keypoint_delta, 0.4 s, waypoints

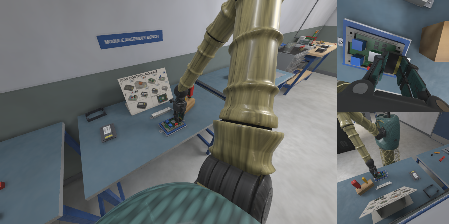R 78 607 605, 0 100 0, 84 0 55, 31. Base. Head -43 42. Camera 1514, 0 67 74, 100 0 0

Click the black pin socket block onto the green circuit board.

R500491500508500505494500496 B500500500 E501500
